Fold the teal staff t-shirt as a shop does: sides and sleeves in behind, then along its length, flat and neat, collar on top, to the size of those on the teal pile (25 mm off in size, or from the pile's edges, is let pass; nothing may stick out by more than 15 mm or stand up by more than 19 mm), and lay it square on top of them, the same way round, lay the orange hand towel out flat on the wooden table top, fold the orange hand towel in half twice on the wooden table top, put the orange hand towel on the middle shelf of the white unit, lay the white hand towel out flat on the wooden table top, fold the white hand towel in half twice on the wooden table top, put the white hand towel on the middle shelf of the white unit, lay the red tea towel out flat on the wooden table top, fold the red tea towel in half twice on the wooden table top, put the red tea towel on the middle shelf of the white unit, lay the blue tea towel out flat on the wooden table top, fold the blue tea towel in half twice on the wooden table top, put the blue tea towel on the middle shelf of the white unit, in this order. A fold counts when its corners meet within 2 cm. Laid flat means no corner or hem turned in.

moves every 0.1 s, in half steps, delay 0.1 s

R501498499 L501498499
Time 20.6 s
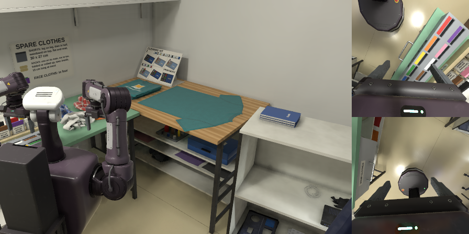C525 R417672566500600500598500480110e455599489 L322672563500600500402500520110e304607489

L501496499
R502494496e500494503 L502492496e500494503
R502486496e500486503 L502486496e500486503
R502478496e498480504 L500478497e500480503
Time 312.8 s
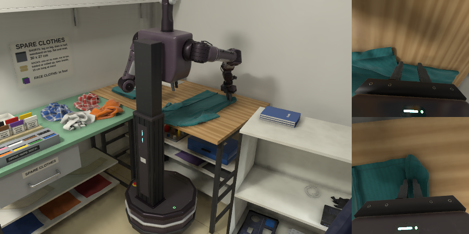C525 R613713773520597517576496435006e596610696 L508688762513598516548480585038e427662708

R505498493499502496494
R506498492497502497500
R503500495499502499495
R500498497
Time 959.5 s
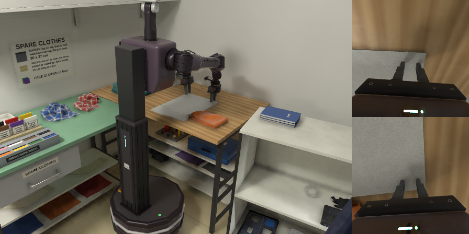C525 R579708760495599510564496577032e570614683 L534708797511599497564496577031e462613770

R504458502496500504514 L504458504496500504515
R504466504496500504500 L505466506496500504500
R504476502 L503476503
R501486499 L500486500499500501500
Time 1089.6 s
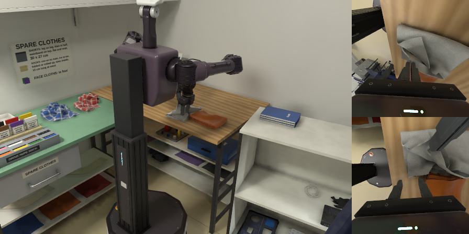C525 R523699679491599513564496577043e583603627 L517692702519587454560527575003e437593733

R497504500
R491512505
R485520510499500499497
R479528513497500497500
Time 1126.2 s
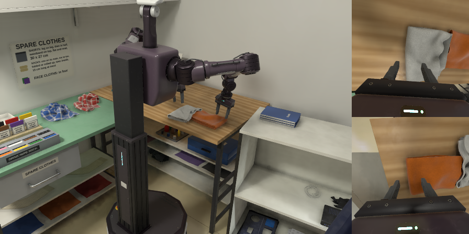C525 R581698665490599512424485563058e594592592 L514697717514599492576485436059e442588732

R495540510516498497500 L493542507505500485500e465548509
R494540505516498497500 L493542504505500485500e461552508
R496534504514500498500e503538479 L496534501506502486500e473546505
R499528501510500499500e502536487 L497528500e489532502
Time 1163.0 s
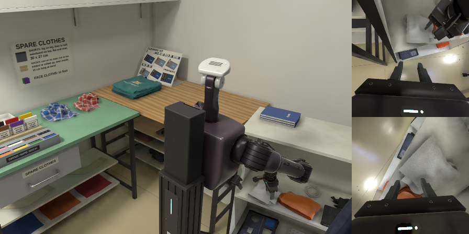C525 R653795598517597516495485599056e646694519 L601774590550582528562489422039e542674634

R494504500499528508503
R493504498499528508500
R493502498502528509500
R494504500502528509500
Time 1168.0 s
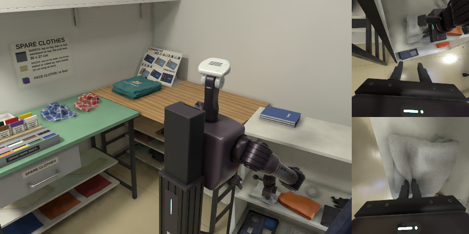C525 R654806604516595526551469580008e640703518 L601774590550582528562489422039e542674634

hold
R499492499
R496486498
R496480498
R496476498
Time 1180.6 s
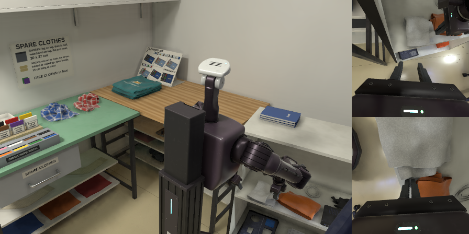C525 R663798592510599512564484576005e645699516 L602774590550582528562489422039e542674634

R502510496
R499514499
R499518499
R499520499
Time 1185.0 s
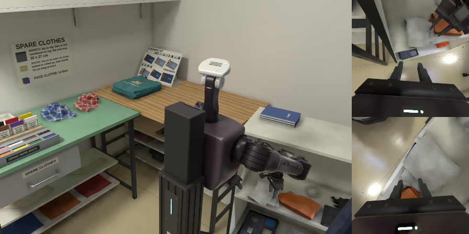C525 R655792596503600508475493597040e646691523 L601774590550582528562489422039e542674634

R491504505502468496500
R493504504500470497500
R491504505500470497500
R493504504500470497500
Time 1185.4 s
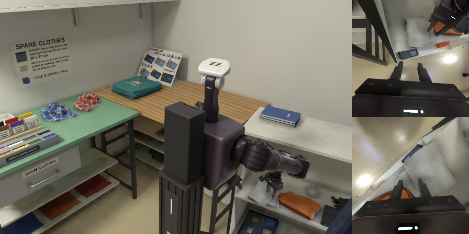C525 R654793597504600509455494589040e646690524 L601774590550582528562489422039e542674634

R494504502502468496500
R494506502502468496500
R494508500500470497500
R496506501500470497500
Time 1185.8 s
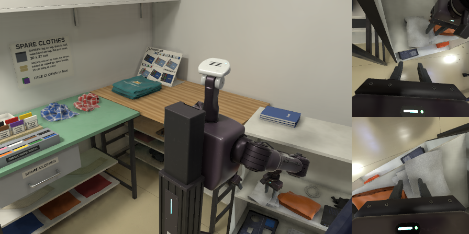C525 R653795598504599511435495576040e646690525 L601774590550582528562489422039e542674634

R497506503500470497500
R496508501502470496500
R497508500502474496500
R499512499500480497500
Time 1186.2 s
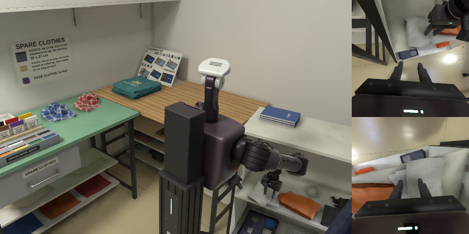C525 R652798598504599512418496557040e646689526 L601774590550582528562489422039e542674634

R499518501499488499500
R497526497
R499524499
R499518499
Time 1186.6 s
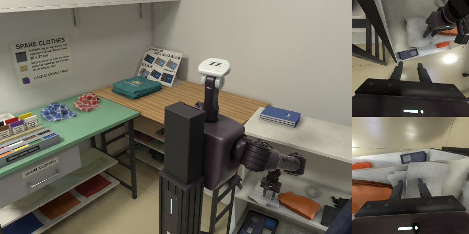C525 R652802598504599511415497553040e643692529 L601774590550582528562489422039e542674634

R499512499
R499506499501500499493
R497502500503500500500
R496500501501500501490
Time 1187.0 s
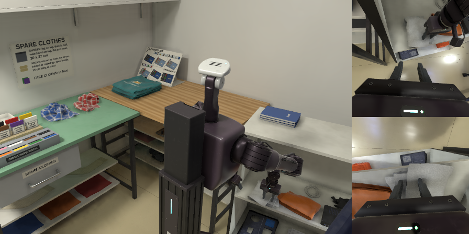C525 R652805598504599512415497553040e642693529 L601774590550582528562489422039e542674634

R491498502501500501490
R491498502501500501490
R493498504
R493498504501500501490
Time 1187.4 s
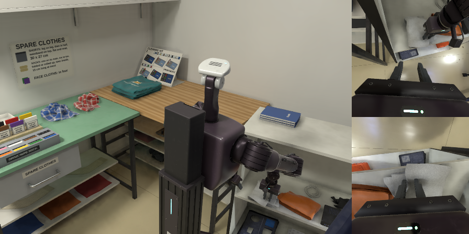C525 R651805599503599513415496553020e642693529 L601774590550582528562489422039e542674634

R491498502501500501490
R493498501501500504495
R491498502502498506495
R493498504504498504500
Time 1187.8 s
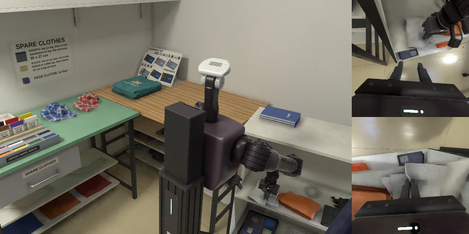C525 R649805600500599514415492552003e641693529 L601774590550582528562489422039e542674634

R496498501503500503500
R497498500
hold
hold
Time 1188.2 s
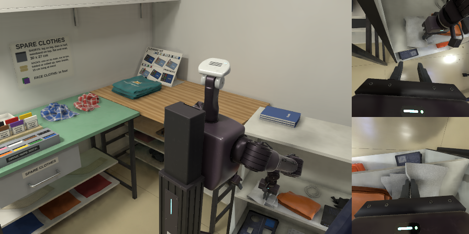C525 R648805600498599515415491552003e642693529 L601774590550582528562489422039e542674634

hold
R499492499
R499486499
R501480499
R504478499
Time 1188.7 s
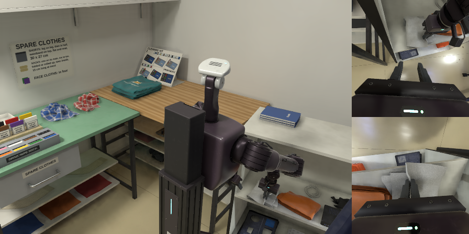C525 R649802600498599515415491552003e643692528 L601774590550582528562489422039e542674634

R507480499
R509486498
R514488498
R521490497
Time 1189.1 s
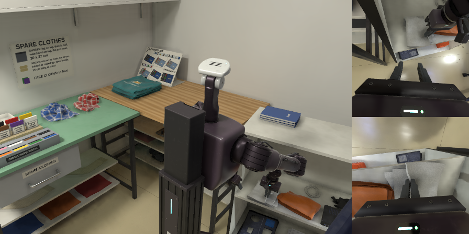C525 R651799600498599515415491552003e645690527 L601774590550582528562489422039e542674634

R527492495
R526494493
R523496493
R520498493
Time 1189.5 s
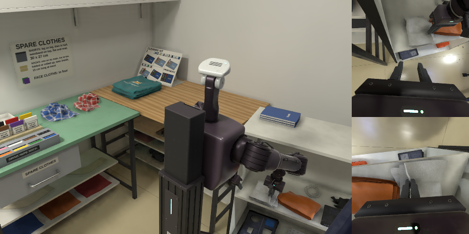C525 R657798599498599515415491552003e645689527 L601774590550582528562489422039e542674634

R519502494
R517504495
R516508494
R513508494
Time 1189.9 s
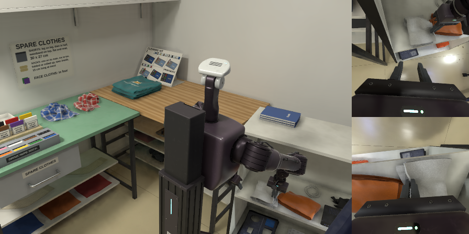C525 R661800598498599515415491552003e644690527 L601774590550582528562489422039e542674634

R509506495
R504504496
hold
R500500497
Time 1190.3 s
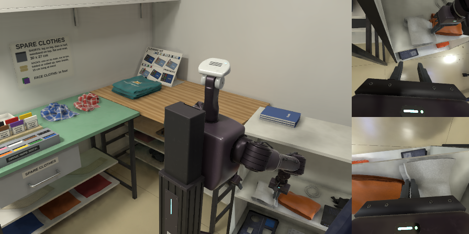C525 R663801598498599515415491552003e644690528 L601774590550582528562489422039e542674634

R500498500
hold
hold
hold
R500502497
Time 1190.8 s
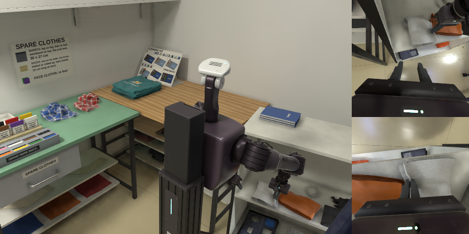C525 R663801598498599515415491552003e644691528 L601774590550582528562489422039e542674634

R500506497500500500511
R502506496
R503502495500500500517
R503498495
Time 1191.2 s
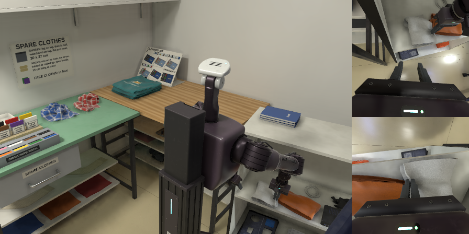C525 R664803597498599515415490552009e643691529 L601774590550582528562489422039e542674634

R503494495
R502490496
R500488497
R502484496
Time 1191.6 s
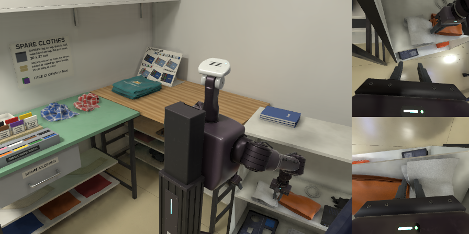C525 R664801597498599515415490552020e644690528 L601774590550582528562489422039e542674634

R503480495501500499500
R503478492503500495500
R505476488505502490500
R507476478506502486500
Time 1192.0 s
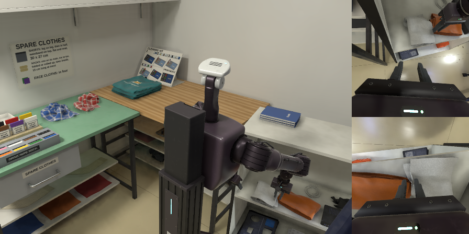C525 R665797595502598517415493552020e649688522 L601774590550582528562489422039e542674634

R510476469508502482500e532480445
R509478471508502482500
R504482478508502488500
R501492486503500495500
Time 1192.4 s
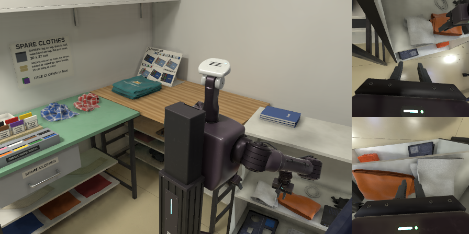C525 R667792589514596523415500553020e655684510 L602774590550582528562489422039e542674634

hold
hold
hold
hold
R503506495496500498503
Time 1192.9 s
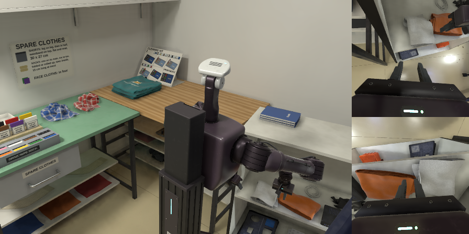C525 R668792589515596523415500553020e655684510 L602774590550582528562489422039e542674634

R509516489492502497506
R515526484487502498500
R518532484482502497510
R514532485480504496500
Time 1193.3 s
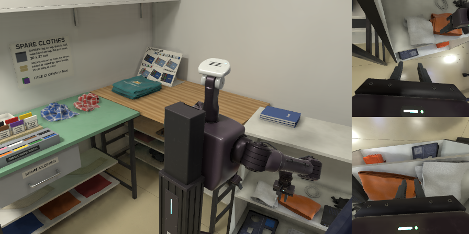C525 R670797586516597516416505554029e652686516 L602774590550582528562489422039e542674634

R508528491483504496500
R503526495490502498500
R499524499
R499522499
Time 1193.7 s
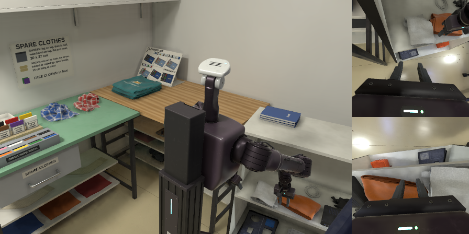C525 R672805585518598505417512554030e647690523 L601774590550582528562489422039e542674634

R497516500
R493510501
R490502504
R481498506
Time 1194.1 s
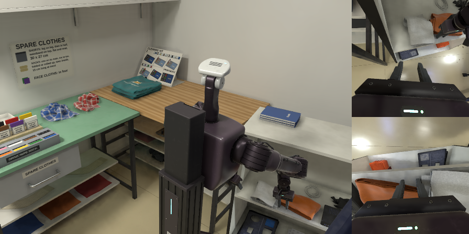C525 R671808585518598505417512554030e645692524 L601774590550582528562489422039e542674634

R472498511
R472498511
R477498507
R489498502
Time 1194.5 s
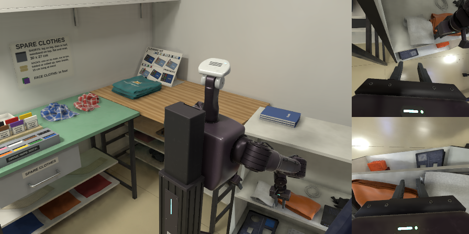C525 R666808587518598505417512554030e644693525 L601774590550582528562489422039e542674634

hold
R500496497
R503496495
R507494493
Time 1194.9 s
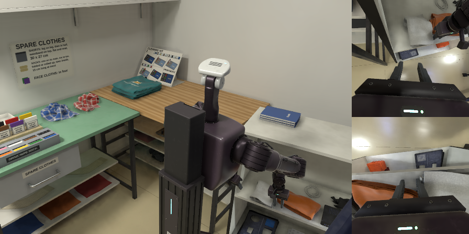C525 R666807587518598505417512554030e644692525 L601774590550582528562489422039e542674634

R509492492
R509488492
R510484494
R513478494
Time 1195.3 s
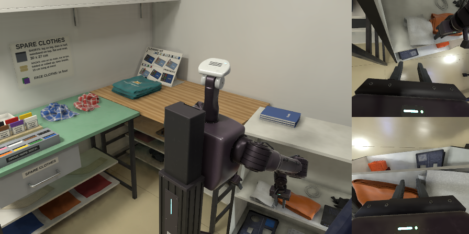C525 R668805586518598505417512554030e646691523 L601774590550582528562489422039e542674634

R510472494
R512464495
R512460495
R509464498
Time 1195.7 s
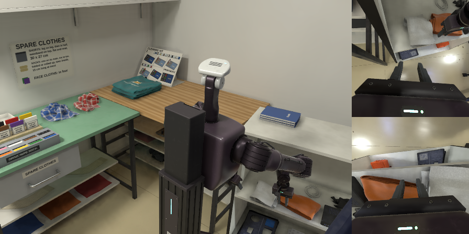C525 R671799585518598505417512554030e650687520 L602774590550582528562489422039e542674634

R507470499
R503484497
hold
hold
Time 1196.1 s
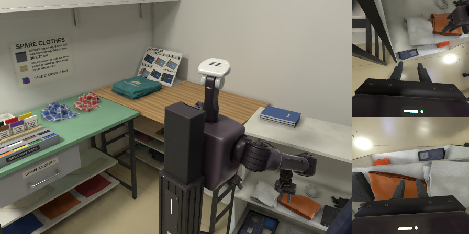C525 R672794585518598505417512554030e651685519 L602774590550582528562489422039e542674634

R487498506501500504503
R475500511504498507509
R464504516506498510500
R458506519508498515514
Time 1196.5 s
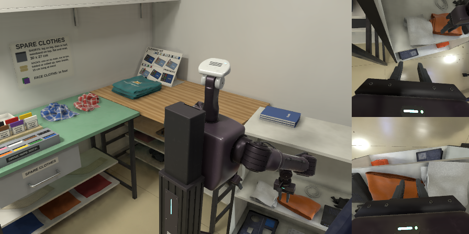C525 R669795586514599507416508554039e651686519 L602774590550582528562489422039e542674634

R458508522509498519500
R462510518510498518503
R468510515509498513500
R474512513506498510500
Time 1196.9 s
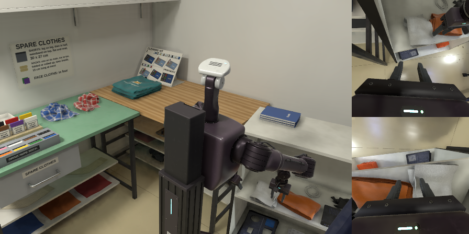C525 R660797591500599515415492553050e650688519 L602774590550582528562489422039e542674634

R475518511502498506500
R478520511
R482520510
R488520505
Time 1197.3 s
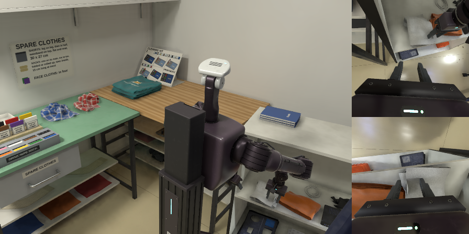C525 R655801594498599516415490552050e647691522 L601774590550582528562489422039e542674634

R494518502
R499512501
R497506500
R499504499500500500492
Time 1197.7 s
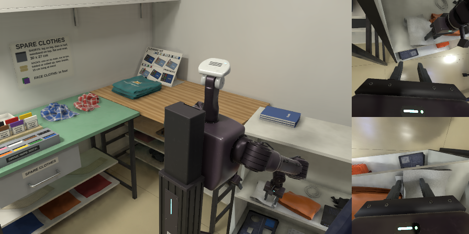C525 R654805594498599516415490552050e645693523 L601774590550582528562489422039e542674634

R497502500501500501500
R493500501503500503490
R491498502503500503500
R491498502503500503490
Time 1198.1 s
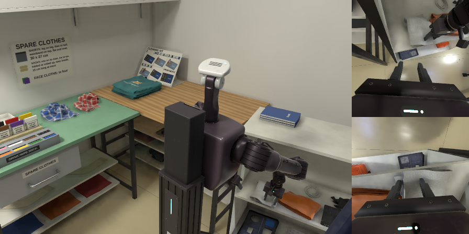C525 R654806595496598517415488552040e645693523 L601774590550582528562489422039e542674634

R493498504502498506490
R493498504502498506490
R493498504505500506490
R491500502507500507490
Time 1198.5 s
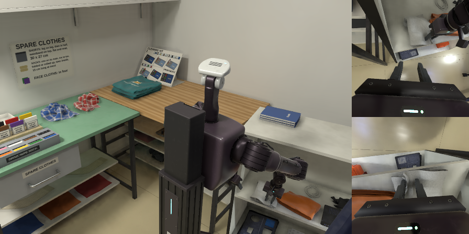C525 R652806596492598519415483551020e645694523 L601774590550582528562489422039e542674634

R491498502506498510500
R493498504506498510492
R493498504504498507492
R491498502501500501495
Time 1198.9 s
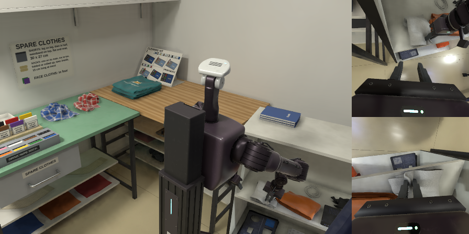C525 R651805597485596524416475549011e645694522 L601774590550582528562489422039e542674634

R491500502500500500495
R494500500500500500495
hold
hold
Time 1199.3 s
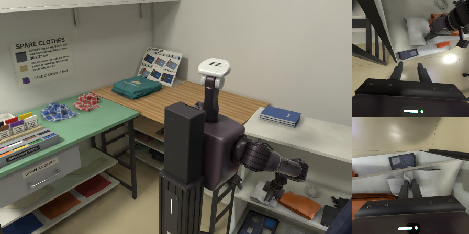C525 R650805597485596524417474549010e645694522 L601774590550582528562489422039e542674634

R499494499
R499488499
R500484500
R503480500
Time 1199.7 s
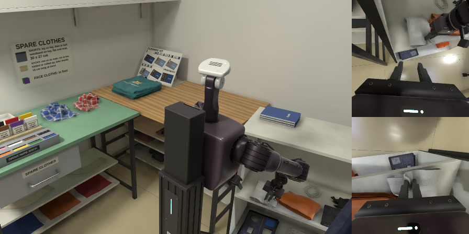C525 R650804597484596524417474549010e646693521 L602774590550582528562489422039e542674634

R507482499
R511488501
R514494501
R518496500
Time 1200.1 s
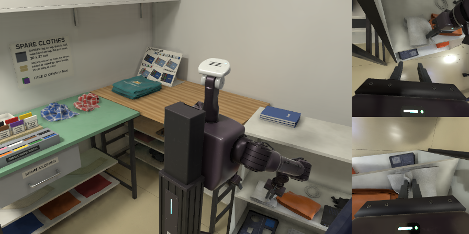C525 R653801597485596524417474549010e647692521 L601774590550582528562489422039e542674634

R517500498
R513506497
R507510496
R504510496500500500514
